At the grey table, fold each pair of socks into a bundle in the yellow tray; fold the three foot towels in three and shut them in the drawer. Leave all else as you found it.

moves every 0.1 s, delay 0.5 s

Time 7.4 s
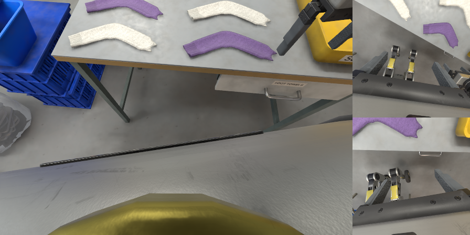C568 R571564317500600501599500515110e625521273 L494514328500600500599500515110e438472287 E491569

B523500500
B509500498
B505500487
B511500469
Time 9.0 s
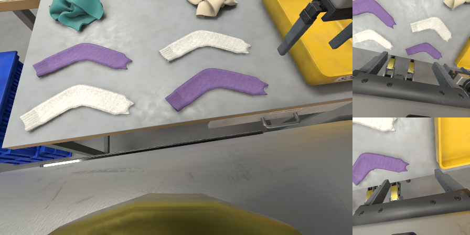C568 R571564316500600500599500515110e625521270 L494514328500600500599500515110e438472284 E491569

E504490
E514466
E526439
E532425
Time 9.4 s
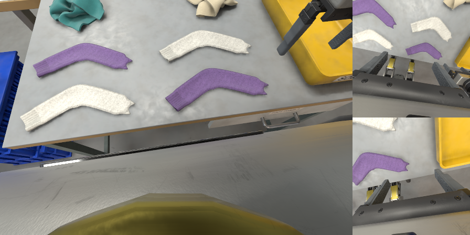C568 R571564317500600500599500515110e625521270 L494514328500600500599500515110e438472284 E491569

E529433
hold
hold
hold
hold
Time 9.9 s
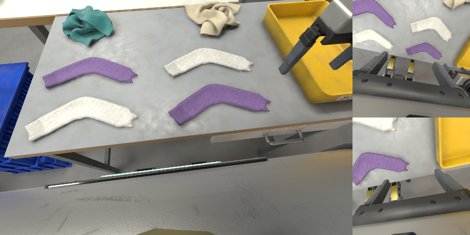C559 R576567309500600500600500509110e627523259 L500516325500600500600500508110e442474286 E495560

hold
hold
hold
R489501503500501500500 L490506501500499500500
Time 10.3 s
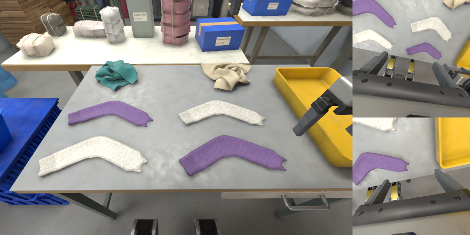C548 R582570300500600500600500500110e629526246 L508519322500600500600500500110e446477288 E500549

R477502507500503500493 L480513503500498500493
R466503511500504500500 L470519506500497500500
R460504512500504500496 L465522506500496500494
R456503513500505500500 L462522506500496500500e464506498
R456503513500505500496 L461522506500496500496e466506496
R457503513500504500500 L462522505500496500500e467508496
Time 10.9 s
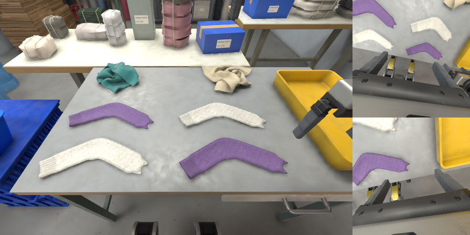C548 R580570300500600500600500500110e628526247 L506520322500600500600500500110e444477288 E500549

R457503513500504501496 L462522505500496500496e468510496
R457503513500505501500e470490537 L461522506500496500500e469511495
R457503513501505500496 L462522506500496500496e471512494
R456503513501505500500 L462523505500496500500e472513493
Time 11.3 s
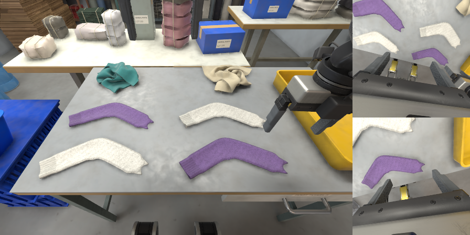C548 R564571305501600500600499493099e623522265 L492530325500600500600500506099e430480288 E500549

R456504513500504501496 L462523505500496501496e473514493
R457504513500504501500 L462523506500496500500e475514493
R458504513500505500496 L462524506500496500495e477514492
R458504513500505500500 L462524506500496500500
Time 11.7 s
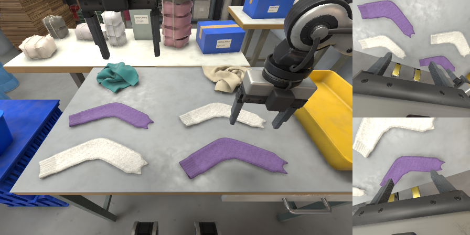C548 R542573312500600500599500485087e607517286 L473541328500600500599500513087e412485285 E500549

R458505514501505501496 L464525507500496500496
R458505514501505501500 L464526507500496501500
R459506514500504500495 L464527507500496501496
R460507514500504500500 L465528508500496500500e483522494
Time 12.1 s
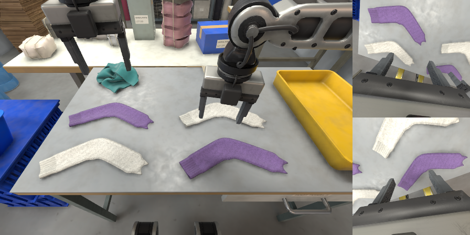C548 R523575317500600500598500478079e590516299 L456551330500600500598500519078e401492282 E500549

R461508515501505501494 L466529508500496500493e485522495
R462511515501505501500 L468530508500496500500e488520496
R464515515501505500494 L470532509500496500494e489524498
R466521515501506500500 L472534510500496500500e492523500
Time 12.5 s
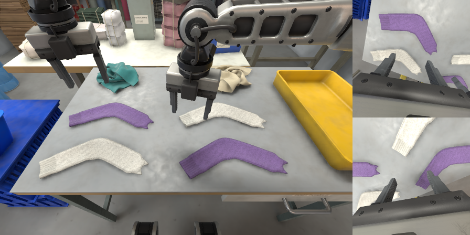C548 R504577323500600500596500471070e571517306 L440562333500600500597500525070e392500279 E500549

R468526515500506500493 L473535510501497501494
R469528515500505501500 L474535510501497501500
R470528514501505501497 L474534510500497500497
R476523512501504500500 L479527508500497500500
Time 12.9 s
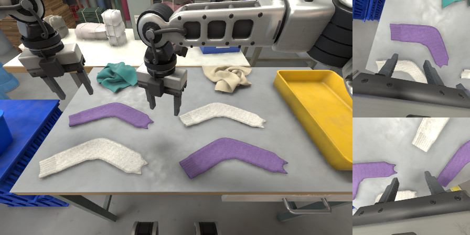C548 R487581330500600500593500464058e553521308 L425575337500600500595500531057e386510277 E500549

R483515509501503500500 L486519506
R492507505 L493509503
L498503501
R500501501
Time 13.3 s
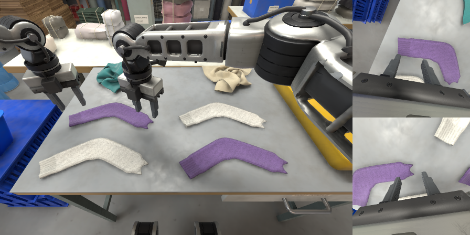C548 R473592336500600499590500456048e536529306 L413591341500600500593500535048e385517278 E500549

hold
R500500500 L500500500500499500500
hold
hold
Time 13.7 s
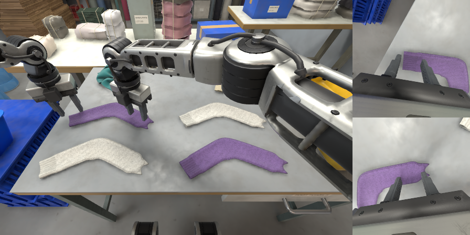C548 R466598339500600500588500452048e529532304 L408598343500600500593500537048e385520279 E500549

R503505499 L505505499
R505511499 L509510497
R506514499 L509513497
R504514499 L507514498e500511502
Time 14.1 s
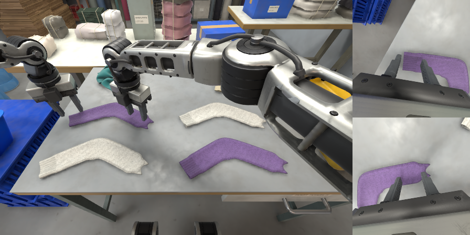C548 R466598339500600500588500452048e529532304 L408598343500600500593500538048e385520279 E500549

R502515500 L504516499e500510501
R501515500 L501516499e501507502
R501516500 L501514499500500500497
L500515499499501499509
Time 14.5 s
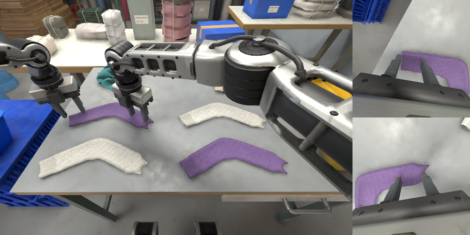C548 R468601339500600500588500452048e530534304 L410601343500600500592500538048e386521280 E500549

hold
hold
hold
hold
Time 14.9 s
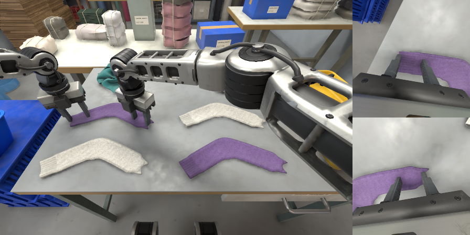C548 R468604340499600501588501452048e530536305 L411604343499600501592500538048e385524282 E500549

R501515500 L499514499
R501512500 L499511499
R501508500 L499508499
R501506500 L499505499
R501505500 L499504499
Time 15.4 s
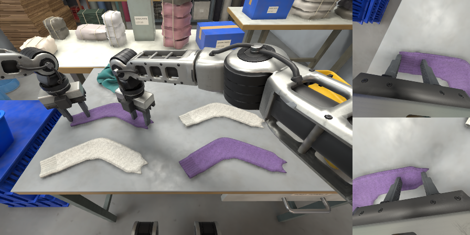C548 R468604340499600501588501452048e530536305 L412604343499600501593500538047e385524282 E500549

R501504500
R501503500 L499503499
hold
R501503500500500499490 L499503499500500500492
R501503500500500499490
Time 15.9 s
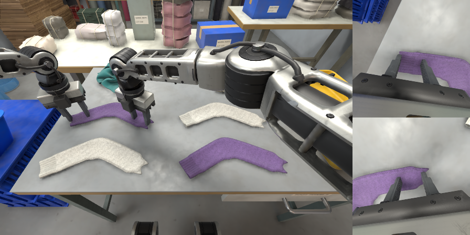C548 R468603339499600500588501452048e531535305 L412604343500600500593500538047e385523281 E500549

hold
R501504500499500500504
R501504500499500500497 L500503500499500500494
hold
R500503500 L499504500
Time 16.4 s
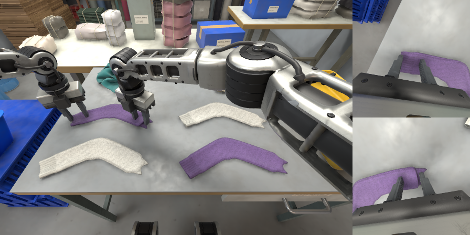C548 R468604339500600501588500452038e531535305 L412604342500600501593500537039e385523280 E500549

hold
R501504500500500499492 L499503500500500500494
hold
R501503500500500499494 L499503500500500500494
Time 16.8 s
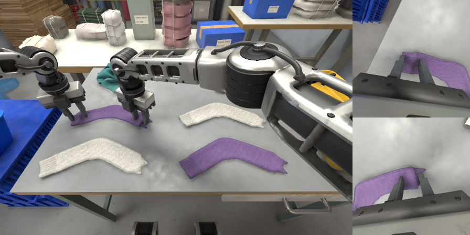C548 R468604339499600500588501452035e531535305 L412604342500600500593500537034e386523281 E500549

hold
R501503500499500500493 L499503499500500500493
hold
R501504500500500499494 L499503500499499500494
R501504500500500499500
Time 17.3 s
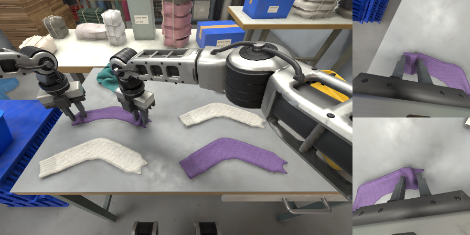C548 R468604339500600501588501452022e531535305 L412604343500600500593500537022e386523281 E500549

R501503500500500499497 L499504500500500500497
hold
L499503499
R501504500499500500495
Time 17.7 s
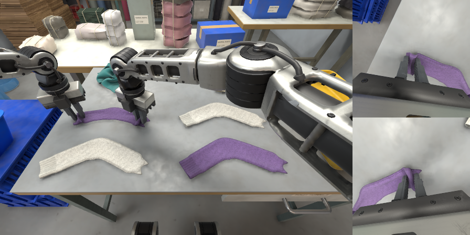C548 R468604339499600500588501452010e531535305 L412604342500600501593500537010e386523280 E500549

L498503499499500500495
R501503500
hold
hold
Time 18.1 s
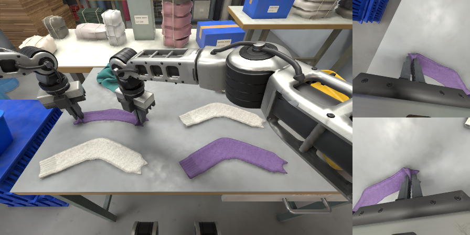C548 R468604339500600501588501452005e531535305 L412604343500600501593500538006e385523281 E500549

hold
hold
hold
hold
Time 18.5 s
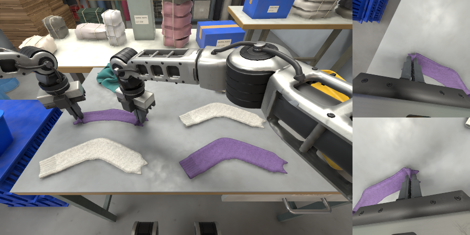C548 R468604339499600500588501452003e531535305 L412604342500600500593500538004e386523280 E500549

hold
R499493501 L501493500
R496482502 L504482501
R494471503 L507470502
R494465502 L511465502
R501470499 L521470500
R511479497500499499500 L530478496500499500500
R523486494 L536486492
R531490490 L537491489500499500500e508491507
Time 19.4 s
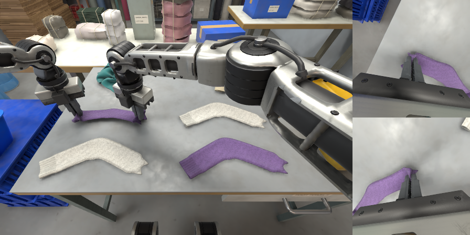C548 R467598339499600500588500452003e530533304 L414598342500600500593500538004e386522280 E500549

R536494488499499500500 L537494487500499500500e510489508
R538495488 L537496487
R539496488 L536497487500499499500
R539497487 L535497486
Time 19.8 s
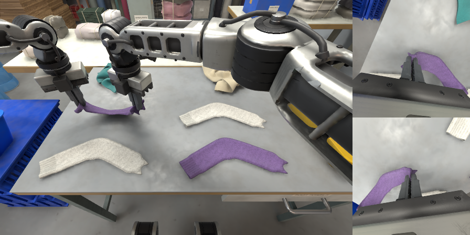C548 R471586338500600500588500453003e536525306 L426586341500600500592500539004e388516282 E500549

R539498487500499499500 L535497486
R539498487 L535498486500499500500
R539499487 L535499486
R539499487 L535499486500499500500e519493513
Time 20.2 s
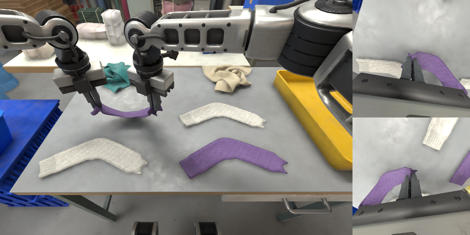C548 R485584334500600500589500454003e550522308 L440584336499600500592501540004e391513284 E500549

R538500487499499499500 L536500485e522493514
R538501487 L537501485500499499500e522494513
R537502487499499500500 L538503485
R537503487499499500500 L538503485
